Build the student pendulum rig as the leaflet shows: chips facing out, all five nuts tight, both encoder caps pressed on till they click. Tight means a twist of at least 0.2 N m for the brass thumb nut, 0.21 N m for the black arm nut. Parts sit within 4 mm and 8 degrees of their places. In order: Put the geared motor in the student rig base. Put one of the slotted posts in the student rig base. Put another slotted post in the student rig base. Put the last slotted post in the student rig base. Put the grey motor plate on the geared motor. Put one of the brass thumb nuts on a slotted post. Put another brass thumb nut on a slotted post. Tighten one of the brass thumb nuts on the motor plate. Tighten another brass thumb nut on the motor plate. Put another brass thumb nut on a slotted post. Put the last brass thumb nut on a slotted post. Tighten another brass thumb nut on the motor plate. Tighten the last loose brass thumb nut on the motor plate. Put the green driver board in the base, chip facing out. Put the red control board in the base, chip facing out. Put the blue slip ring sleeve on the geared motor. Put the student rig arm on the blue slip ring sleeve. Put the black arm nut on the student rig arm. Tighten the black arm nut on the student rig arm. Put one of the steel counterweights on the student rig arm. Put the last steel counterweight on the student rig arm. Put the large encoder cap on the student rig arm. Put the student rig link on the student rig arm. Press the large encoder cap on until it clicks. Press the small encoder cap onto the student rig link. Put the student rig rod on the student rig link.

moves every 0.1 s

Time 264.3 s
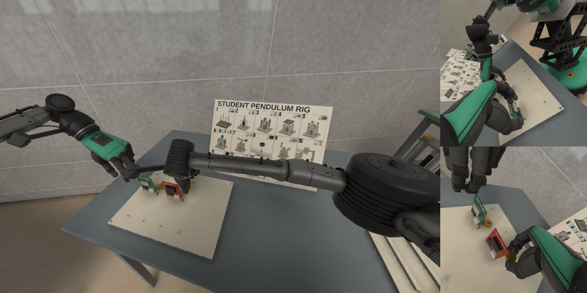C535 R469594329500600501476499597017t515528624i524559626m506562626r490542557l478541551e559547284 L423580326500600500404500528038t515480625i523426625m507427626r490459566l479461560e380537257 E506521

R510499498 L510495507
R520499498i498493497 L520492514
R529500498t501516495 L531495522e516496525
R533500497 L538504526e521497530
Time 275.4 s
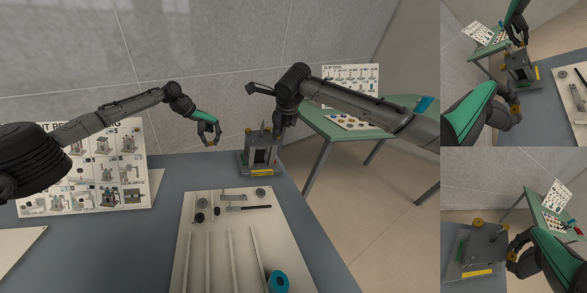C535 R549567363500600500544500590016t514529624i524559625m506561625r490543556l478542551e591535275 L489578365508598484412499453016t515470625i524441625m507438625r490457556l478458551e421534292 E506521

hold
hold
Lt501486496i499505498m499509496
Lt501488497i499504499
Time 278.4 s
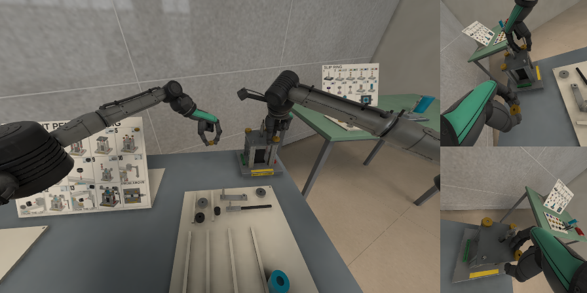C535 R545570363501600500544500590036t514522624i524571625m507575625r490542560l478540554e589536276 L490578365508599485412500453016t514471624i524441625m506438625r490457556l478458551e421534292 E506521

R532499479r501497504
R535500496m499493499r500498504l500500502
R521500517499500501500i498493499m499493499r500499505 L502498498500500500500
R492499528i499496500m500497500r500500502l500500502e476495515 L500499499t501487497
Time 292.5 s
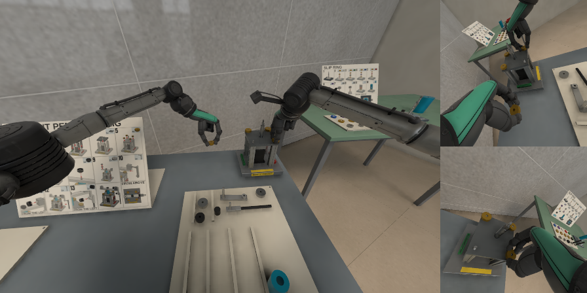C535 R550571363500600501527499596014t515532624i527560625m505563625r490543556l478542551e595537272 L490578366508599485412500453016t515471625i523441625m506438625r490457556l478458551e421534292 E506521

R501499501500512500500
R501499501500513500500
R501499501500513499500
R501499501500512499500t510538480i492483492
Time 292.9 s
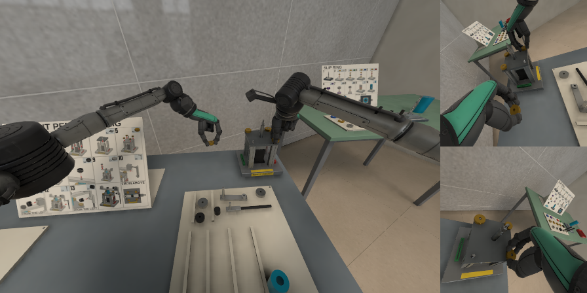C535 R550571364501600501543499590013t512532624i528557624m505563625r490543556l478542551e592537275 L490578366508599485412500453016t515471625i523441625m506438625r490457556l478458551e421534292 E506521

R502499500500508500500
R502499500
hold
R502499500500501500500
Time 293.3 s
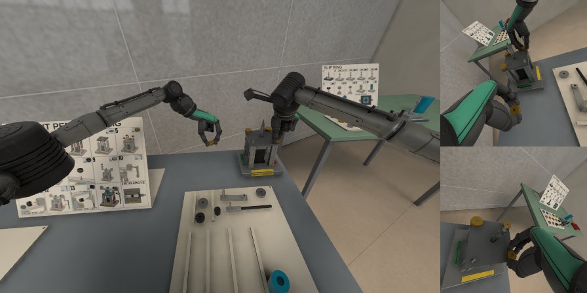C535 R550571364501600501549499587014t513532624i525560625m505563625r490543556l478542551e591537275 L490578366508599485412500453016t515471625i523441625m506438625r490457556l478458551e421534292 E506521

hold
R503499500500502500500
R503499499500505500500t511539480
R503499499499509500500e495495502
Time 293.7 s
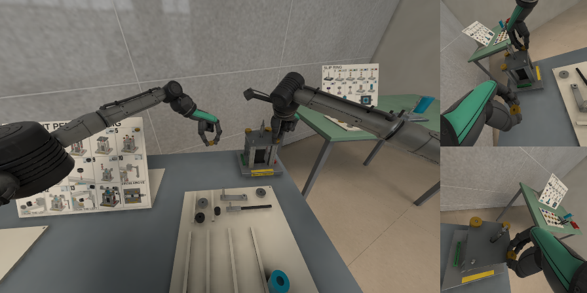C535 R550571364500600501552499586014t514532624i525560625m504563625r490543556l478542551e590537276 L490578366508599485412500453016t515471625i523441625m506438625r490457556l478458551e421534292 E506521

R504499499499511500500
R504499499500511499500
R504499498500513499500
R504499498500514500500i495479491
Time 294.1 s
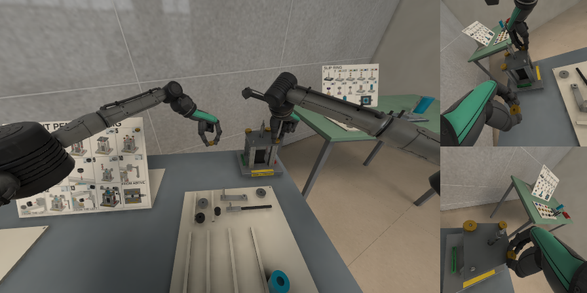C535 R550571364501600501564499577014t514532624i525561625m505563625r490543556l478542551e587536277 L490578366508598485412500453016t515471625i523441625m506438625r490457556l478458551e422534292 E506521

R504499498500514500500 Lt499488497
R504499498499513500500
R505499497499509500500
hold
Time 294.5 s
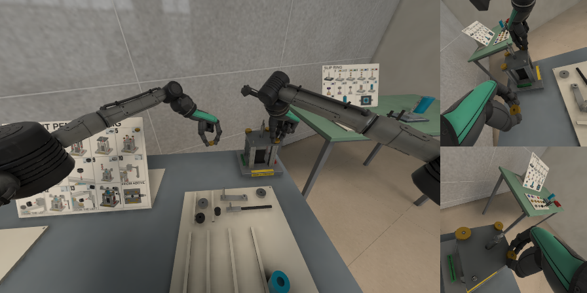C535 R550571364500600501575499566015t514532624i522562625m504563625r490543556l478542551e583535279 L490578366508598485412500453016t514471625i523441625m506438625r490457556l478458551e422534292 E506521

hold
R504499497499506499500
R504499498499511499500
R504499498500512500500
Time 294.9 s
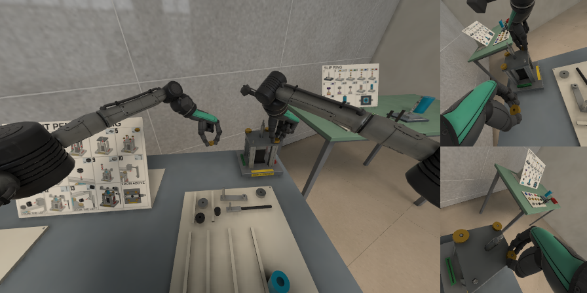C535 R550571364501600501580499560015t515532624i522562625m504563625r490543556l478542551e580535280 L490578366508598485412500453016t514471625i523441625m506438625r490457556l478458551e421534292 E506521

R504499498500512500500
R504499498499513500500
R504499498499514500500
R504499498499515499500
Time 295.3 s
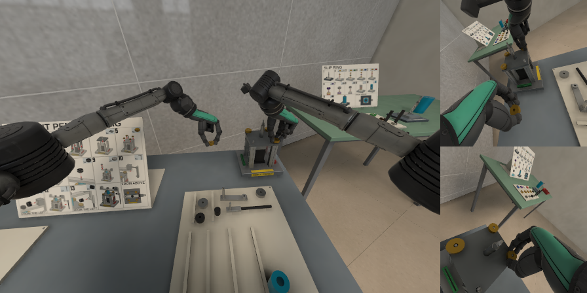C535 R550571364500600501589499547014t517533624i522561625m504563626r490543556l478542551e575535281 L490578366508598485412500453016t514471625i523441625m506438625r490457556l478458551e422534292 E506521

R504499497499514499500t506537481i498479491m501479489
R502499494499509500500t496528485m501479490
Rt494517491i500483493
R495498497t494517490
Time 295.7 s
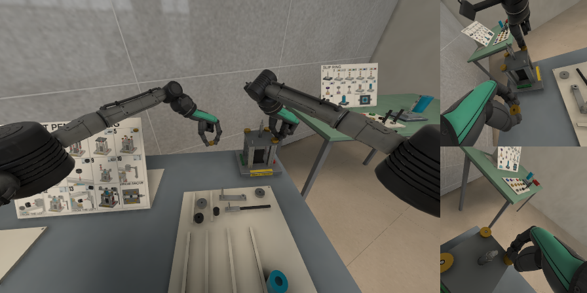C535 R551571364501600501594499534000t526552617i522557624m509554623r490543556l478542551e571535283 L490578366508599485412500453016t514471625i523441625m506438625r490457556l478458551e421534292 E506521

Ri498482492
Rt495518489m496487493
Rt497516491i498481492
Rt495506497i500487495m499494497r500499502l500500501
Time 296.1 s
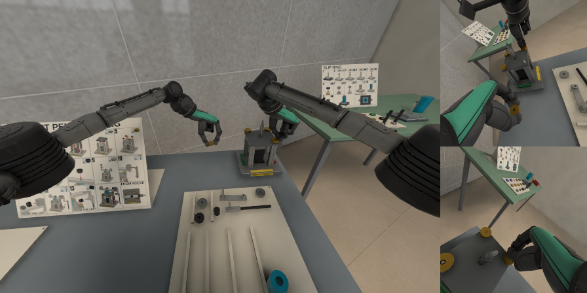C535 R551571364501600501594499534000t525553617i520558625m504553623r490543556l478542551e571535283 L490578366508599485412500453016t514471625i523441625m506438625r490457556l478458551e421534292 E506521

Rt492485505i503502499m502508501r500499504l501498505
Rt490470507i502513501m501517503r501497507
Rt490469507i502513501m501518503r500498507l501498506
R497503499499500500500t493471506
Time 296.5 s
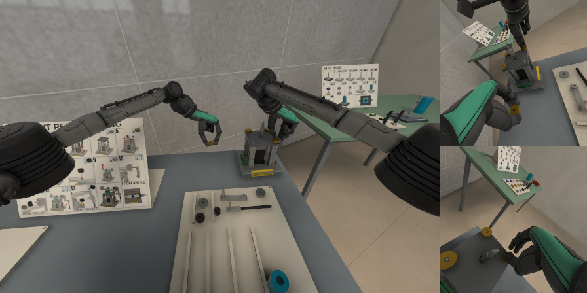C535 R551570364501600501594499534014t519539621i523568625m506568625r490540563l479539557e571534283 L490578366508599485412500453016t514471625i523441625m506438625r490457556l478458551e421535292 E506521

Rt494474503m500504500r500500502
Rt495476502r500500502l500500502
Rt499496500l500500501
R500499499t501505500
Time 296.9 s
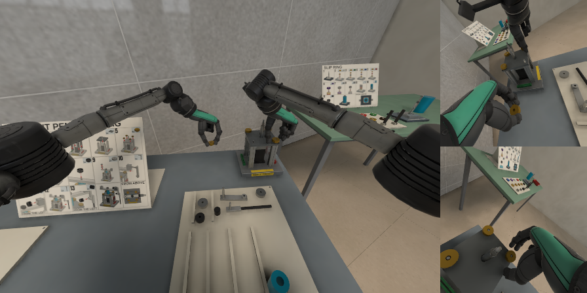C535 R550571364501600500594499534043t513513624i523572626m506572625r490540566l479539560e571535283 L490578366508598485412500453016t514471625i523441625m506438625r490457556l478458551e421534292 E506521

Rt502508500
R500500499
R501500498
hold
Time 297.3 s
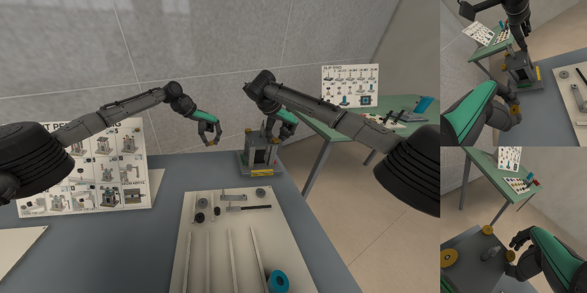C535 R550571364501600500594499534036t515521624i523572626m506572625r490540566l479539560e571535283 L490578366508599485412500453016t514471625i523441625m506438625r490457556l478458551e421534292 E506521

R500499499
hold
hold
hold
R500500499500493500500t500501500i500499500m500499500e510497498
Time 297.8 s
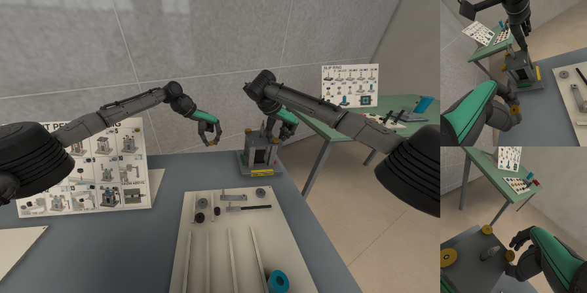C535 R550571363501600500594499534036t515521624i523572626m506572625r490540566l479539560e571535283 L490578366508599485412500453016t514471625i523441625m506438625r490457556l478458551e421534292 E506521

R500500499500486500500t500504499i500497499m500498499r500501499
R501499500500483500500t500501500i500499500m500499500r500501500
R500498500500482501500
R500499499500482501500
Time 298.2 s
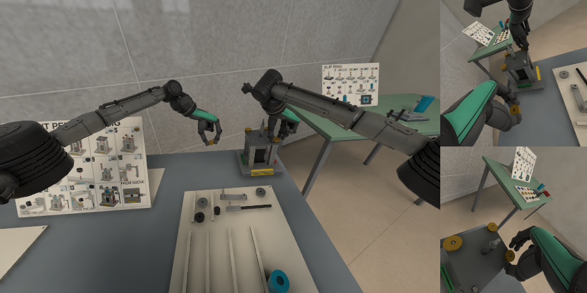C535 R550571363501600500584499555033t515523624i523571626m506571625r490541566l479539560e579534281 L490577365508599485412500453016t514471625i523441625m506438625r490457556l478458551e421534292 E506521

R500500499500483500500 Lt499487497m500508497
R501500500500483500500
R500500500500483501500
R500500500500483501500
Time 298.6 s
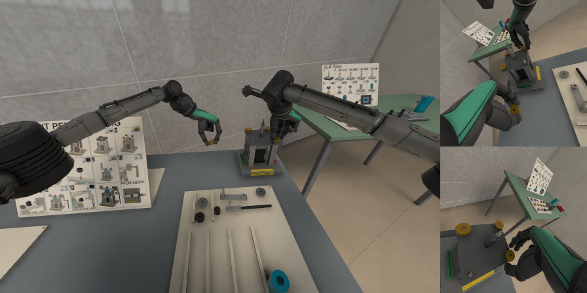C535 R550571363501600500567499574034t515522624i523571626m506571625r490541566l479539560e586535278 L490577365508599485412500453016t514471625i523441625m506438625r490457556l478458551e421534292 E506521

R500500500500483500500
R500499499500482500500e515499491
R500499499500482501500
R501499500500483501500
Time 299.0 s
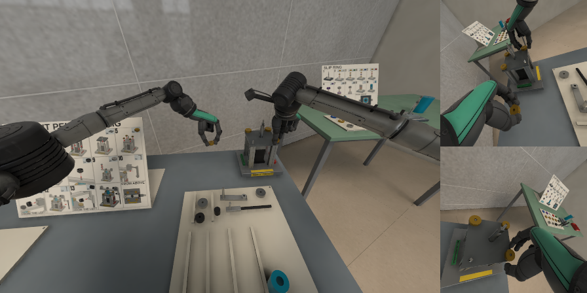C535 R550571363501600501546499589034t515522624i523571626m506571625r490541566l479539560e592536275 L490578366508599485412500453016t514471625i523441625m506438625r490457556l478458551e421534292 E506521

R501501500500483500500
R500500500500483500500
R499499500500483501500
R500499500500483501500
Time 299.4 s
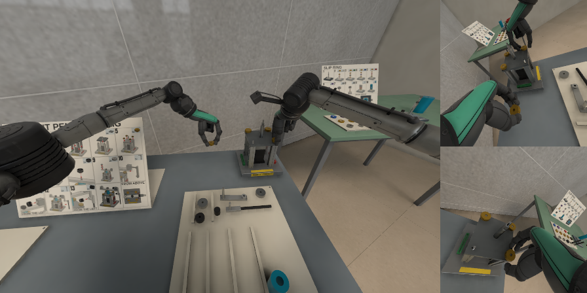C535 R550571364501600500522500597034t515522624i523571626m506571625r490541566l479539560e596538272 L490578366508599485412500453016t514471625i523441625m506438625r490457556l478458551e421534292 E506521

R500499499500483500500
R500499499500483500500 Lt501487496
R500500500500482501500
R500500500500482501500e507500495
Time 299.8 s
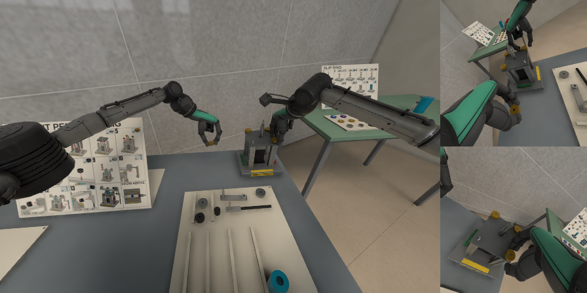C535 R550571364501600500497500600034t515522624i523571626m506571625r490541566l479539560e599539270 L490578366508599485412500453016t514471625i523441625m506438625r490457556l478458551e421534292 E506521

R501499500500483501500
R500499500501483500500
R499500499500484500500t500502500i500496500m500497500
R500499499500490501500t500505500i500494500m500495500
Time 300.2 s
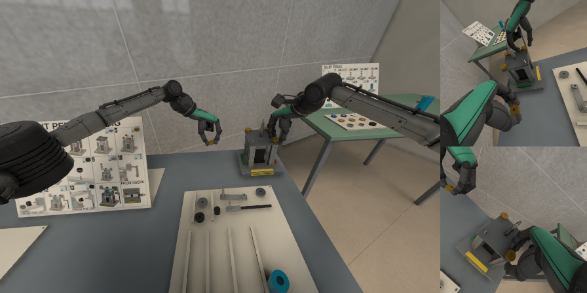C535 R550571363501600501472500596032t515523624i523570626m506570625r490541566l479539560e600539269 L490577365508599485412500453016t514471625i523441625m506438625r490457556l478458551e421534292 E506521

R500499500500496501500i500494500
Rt500504500i500494500m500495500
Rt500504500i500494500m500495500
Rt500504500i500498499m500495500
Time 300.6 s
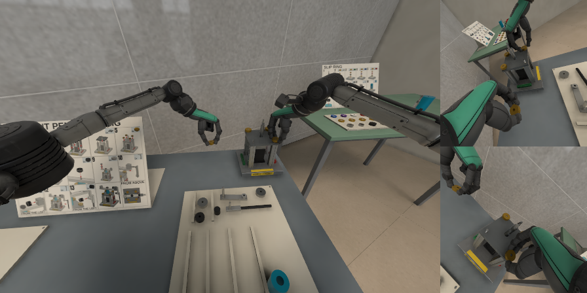C535 R550571364500600501469499595021t515528624i524563626m506564625r490541566l479539560e600539269 L490577365508599485412500453016t514471625i523441625m506438625r490457556l478458551e421534292 E506521

Rt500499500m500498500
Rt501514496i499490497m500494497r500500499l500500499
Rt503528490i498483495m500487494r500500497l501500497
R500500499500501500500t503528489m500487494
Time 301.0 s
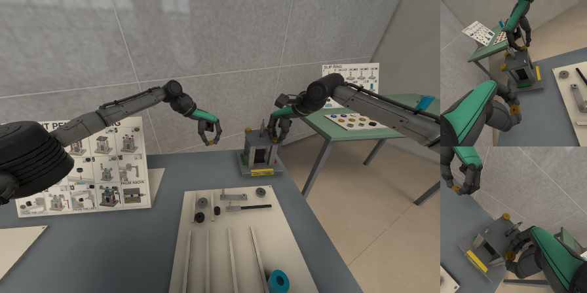C535 R550571364500600501469499595017t515530624i524562626m506562625r490541565l479539558e600539269 L490577365508599485412500453016t514471625i523441625m506438625r490457556l478458551e421534292 E506521

R501499499500507500500t503528489i497484494m499487494r500500497l501501497
R501499499500512500500t503531487i496482493m499485493r500500497l501500497
R501499499500514499500t503532486i496481493m499484492l500500498
R501499499500515499500t505536483i496479492m499482491r500500497l500500498
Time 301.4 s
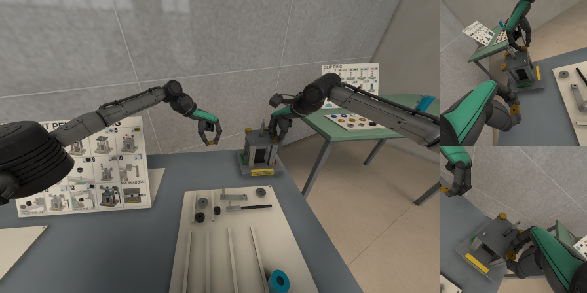C535 R550571363500600501482499598016t514531624i523561626m506563625r490540561l479539555e600539269 L490577365508598485412500453016t514471625i523441625m506438625r490457556l478458551e421534292 E506521

R502499499500517499500t506537482i497479491m499480490l500500498
R503499499500519500500r500501497l500501498
R503500500500519500500t508536482l500501498
R502500500500517499500e493494505
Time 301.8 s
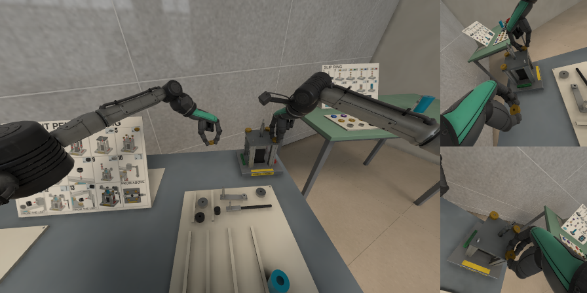C535 R550571363500600501508499600012t512533623i527559625m503560624r490541558l479540552e598538270 L490577365508599485412500453016t514471625i523441625m506438625r490457556l478458551e421534292 E506521

R502500500500511499500t509535483i493480491m502483491r500501498l500501499
hold
R502500500t512535483i493479491l500501499
Ri493479490r499501499
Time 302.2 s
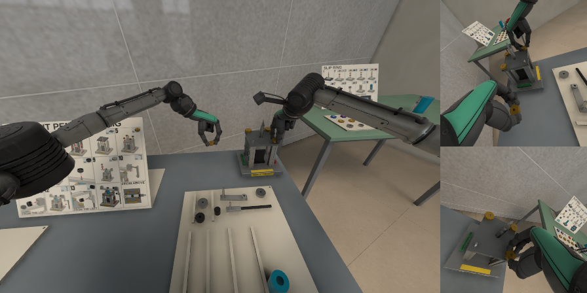C535 R550571364500600501517499599012t511533623i528559625m505561625r490542556l478541551e597537271 L490578366508599485412500453016t514471625i523441625m506438625r490457556l478458551e421534292 E506521

R501500500500501500500
R501500500500505500500
R501500499499509500500
R500500499499510500500
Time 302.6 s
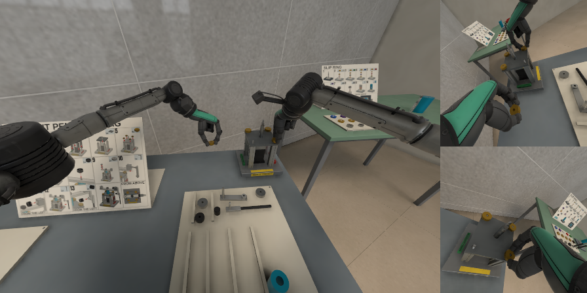C535 R551571364500600501523499597015t512532623i518563626m506560624r490543556l478542551e596537272 L490578366508599485412500453016t514471625i523441625m506438625r490457556l478458551e421534292 E506521

R499500499500511500500
R499500499500512500500
R500500499500513500500t513535483i501474490m499484492
R500500499500514499500
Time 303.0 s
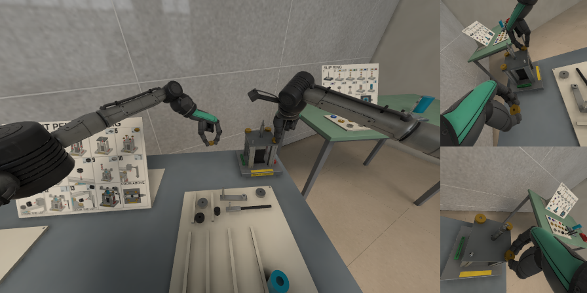C535 R550571364500600501539499592014t509533623i518563626m505560624r490543556l478542551e593537274 L490578366508599485412500453016t514471625i523441625m506438625r490457556l478458551e421534292 E506521

R500501499500513499500
R498504499500508500500t507529485i503478491
Rt506530484i503480492m501495498
hold
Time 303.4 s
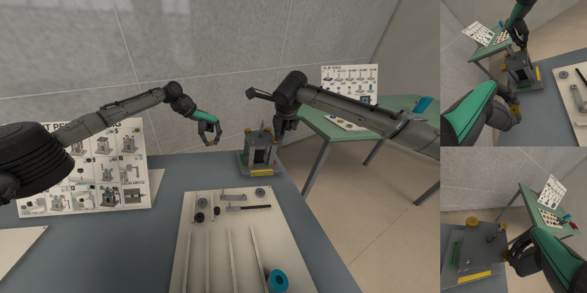C535 R551570364501600502550498586000t513539622i517557625m505548619r490543556l478542551e591536275 L490578366508599485412500453016t514471625i523441625m506438625r490457556l478458551e421535292 E506521

hold
R498505499498504501500
R498505499498508501500
R498505499499510500500
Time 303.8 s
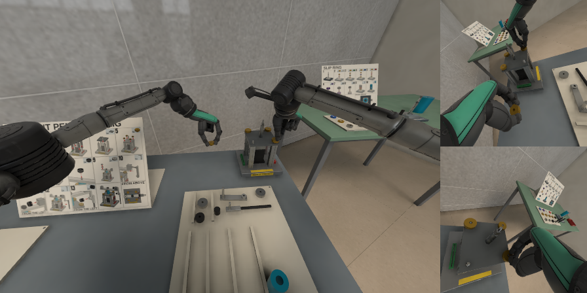C535 R551570364501600501556498583000t512539622i517557625m506548620r490543556l478542551e590536276 L490578366508599485412500453016t514471625i523441625m506438625r490457556l478458551e421534292 E506521

R498505499499510500500
R498505499499511501500e491497505
R498505498499512501500
R499505498498513500500
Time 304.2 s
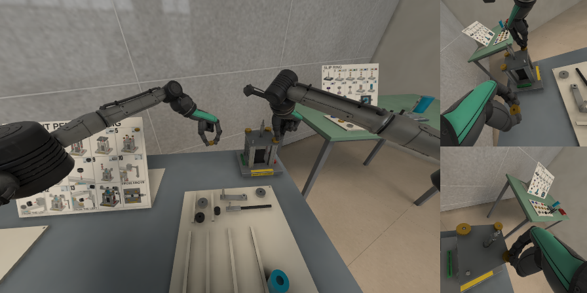C535 R551570364501600502568498573000t510539621i518556625m506549620r490543556l478542551e586535278 L490577366508599485412500453016t514471625i523441625m506438625r490457556l478458551e421534292 E506521

R499505498498513500500
hold
R499505498498503501500
hold
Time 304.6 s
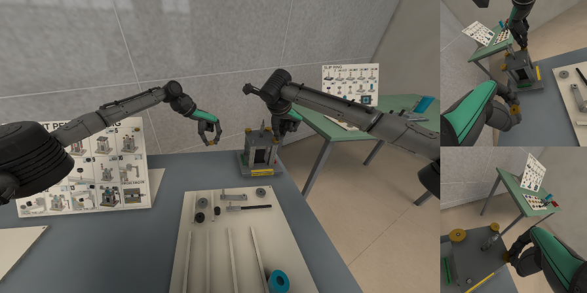C535 R551570363501600502576498565000t509539621i518556625m506549620r490543556l478542551e584534279 L490577366508599485412500453016t514471625i523441625m506438625r490457556l478458551e421534292 E506521

Lt502488497
R499505497498501500500
R499505497498505500500
R499505497498509501500
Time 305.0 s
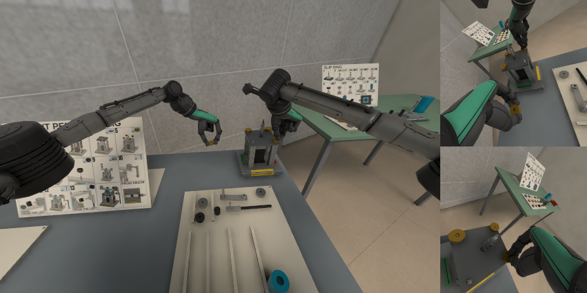C535 R551570363501600502578498563000t508539621i518556625m506549620r490543556l478542551e583534279 L490577366508599485412500453016t515471625i523441625m506438625r490457556l478458551e421534292 E506521

R498505497498511501500
R498505497498512501500
R498505497498512500500 Lt499488497
R498505497498513500500
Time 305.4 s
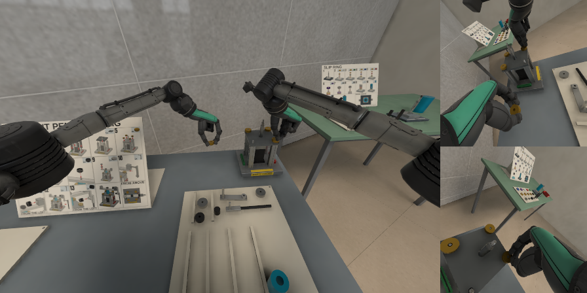C535 R551570363502600502587498550000t508540621i518555624m506549620r490543556l478542551e578534281 L490577366508599485412500453016t515471625i523441625m506438625r490457556l478458551e421534292 E506521

R497505497498514501500
R497505498498513501500
R496505498498508501500
hold
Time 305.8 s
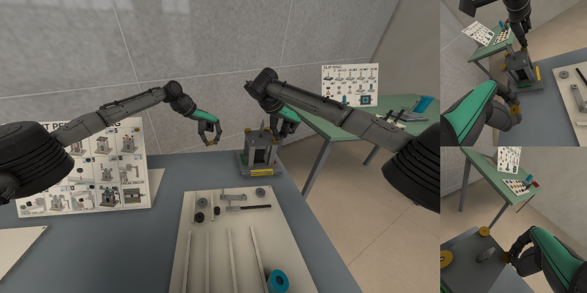C535 R552570363502600502594498534000t508540621i518554624m506549620r490543556l478542551e573534282 L490577366508599485412500453016t515471625i523441625m506438625r490457556l478458551e421534292 E506521

hold
Rt511529486
Rt510520492i503491496m500501500r500499502l500499501
Rt508499501i504505500m501513504r500498507l501498505
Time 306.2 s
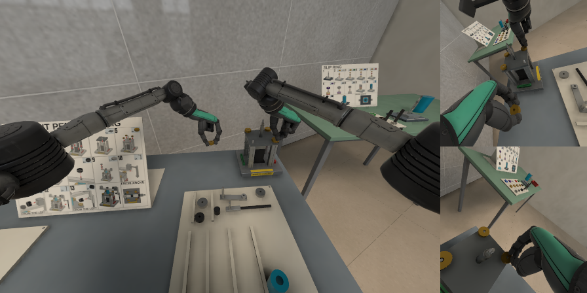C535 R552570363502600501594498534000t508540621i519554624m506550620r490542556l478542551e572534283 L490577366508599485412500453016t515471625i523441625m506438625r490457556l478458551e421534292 E506521

Rt507483503i504514501m501518504r500498506l500499505
Rt505478503i503517501m501519504l501499507
Rt505479502i503518502m499511502r500500502
Rt502490501i502512501m499505501r500500502l501499503
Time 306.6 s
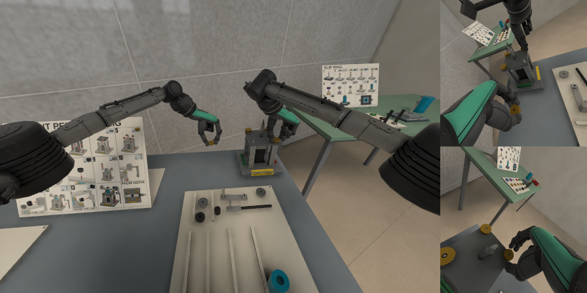C535 R551571362501600500594499534034t515521624i524571625m507571625r490540563l479540558e572534282 L490577365508598485412500453016t515471625i523441625m506438625r490457556l478458551e421534292 E506521

Rt500499500i500502500r500500502
Rt499503500i499497500r500500502
R500499501r500500502
R499500502
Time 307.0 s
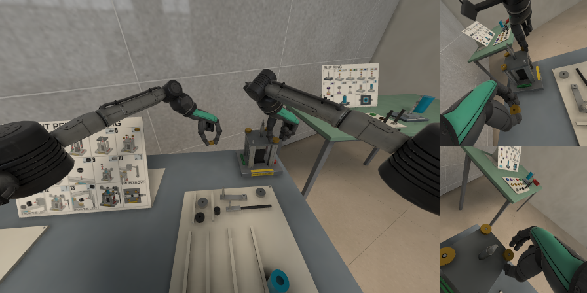C535 R551571363501600500594499534036t515521624i524573625m506572625r490540565l479539560e572534283 L490577366508599485412500453016t515471625i523441625m506438625r490457556l478458551e421534292 E506521

R499500502
hold
hold
hold
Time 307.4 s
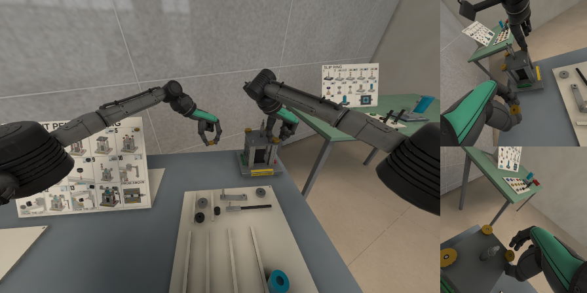C535 R550571363501600500594499534036t515521624i524572625m506572625r490540566l479539560e571534283 L490577366508599485412500453016t515471625i523441625m506438625r490457556l478458551e421534292 E506521

R500500499500493500500t500502500i500499500m500499500
R500500500500486500500t500507499i500497499m500496499r500500499l500500499
R501500500500483500500t500502500i500499500m500499500r501500500l501500500e520499493
R501500499500482501500t500499500r500500501l500500501
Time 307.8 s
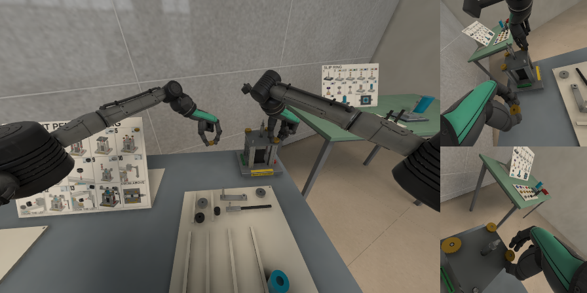C535 R550571363501600500586499552030t515525624i524570625m506570625r490540565l479539559e577535281 L490578366508599485412500453016t515471625i523441625m506438625r490457556l478458551e421534292 E506521

R500500499500482501500r500500501l500500501
R500500499500483500500
R500500500500483500500
R500500500500483501500
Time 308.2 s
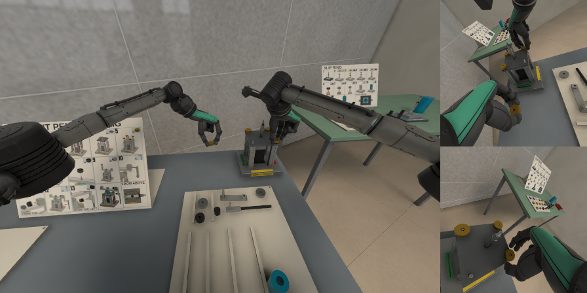C535 R550571363501600500570499572033t515523624i524571625m506571625r490540566l479539560e584535278 L490578366508598485412500453016t515471625i523441625m506438625r490457556l478458551e421534292 E506521

R500500500500483501500
R500499500500483500500
R500499500500482500500e515499492
R500500500500482501500
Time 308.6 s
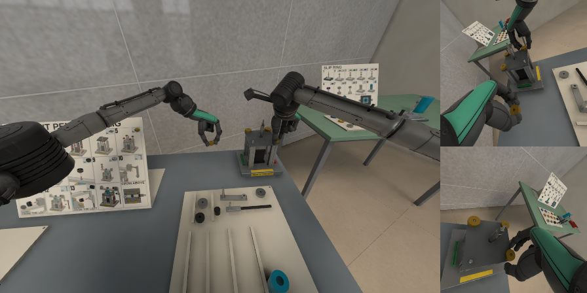C535 R551571363501600500549499587033t515523624i524571625m506571625r490540566l479539560e590536276 L490578366508599485412500453016t515471625i523441625m506438625r490457556l478458551e421534292 E506521

R501500500500483501500
R501499499500483500500
R500499499500483500500
R500500500500483501500
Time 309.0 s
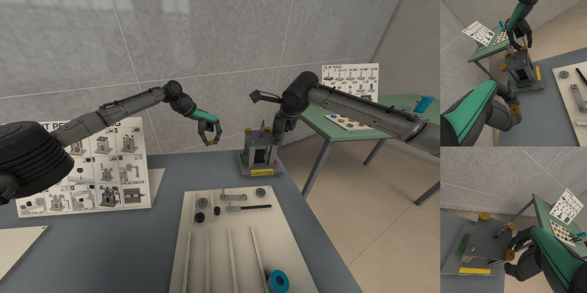C535 R550571363501600500525499597033t515523624i524571625m506571625r490540566l479539560e595537273 L490577366508599485412500453016t515471625i523441625m506438625r490457556l478458551e421534292 E506521

R500500500500483501500
R500500500501483501500
R500499500501483500500
R500499499500482500500e506499496
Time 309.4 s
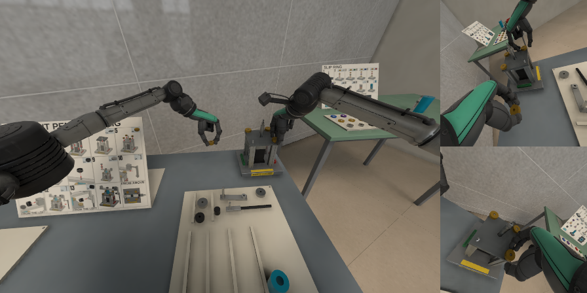C535 R550571364501600501500499600033t515523624i524571625m506571625r490540566l479539560e598538270 L490577366508599485412500453016t515471625i523441625m506438625r490457556l478458551e421534292 E506521

R500500499500482501500
R500500500500483501500
R500499500500483500500
R500499500500484500500t500503500i500497500m500497500
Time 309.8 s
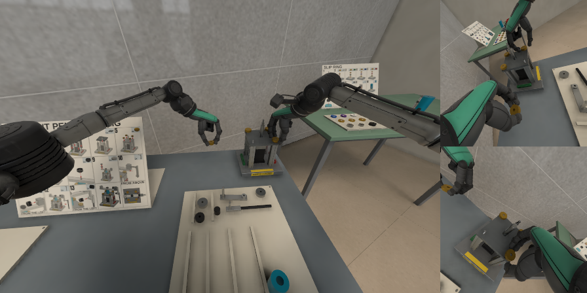C535 R550571363501600501475499597033t515523624i524571625m506571625r490540566l479539560e600539269 L490577365508599485412500453016t515471625i523441625m506438625r490457556l478458551e421534292 E506521

R500500500500490501500t500505500i500495500m500495500
R500500500500496501500i500495500m500495500
Rt500504500i500495500m500495500
Rt500504500i500495500m500495500
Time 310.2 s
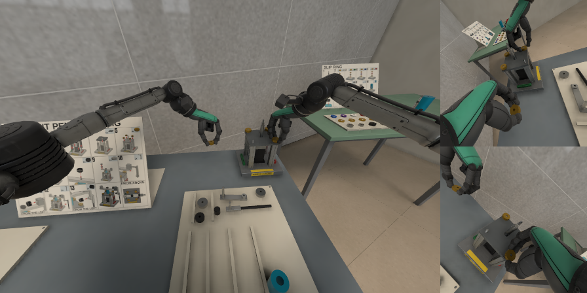C535 R551571364500600501469499595021t515528624i524565625m506565625r490540566l479539560e600539269 L490577365508599485412500453016t515471625i523441625m506438625r490457556l478458551e421534292 E506521

Ri500495500m500495500
Rt500506499i500497499m500497499l500500499
Rt502521493i498490496m499490495r500500497l500500498
Rt504534484i497483493m499484491l501500497
Rt504538482i497481493m499482491r500500497
